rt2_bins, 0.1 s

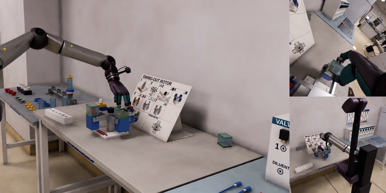R 696 -65 159, 0 -1 -100, 0 -100 1, 37, tips 15 21 124, 23 73 125, 7 73 125, -10 43 56, -22 42 51. Base. Camera -146 -1378 589, 58 78 -23, 81 -59 3

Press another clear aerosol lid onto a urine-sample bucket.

0 128 128 129 128 128 128 154 128 125 128 128 130 128 128 130 128 128 128 128 128 128 128 128 128 128
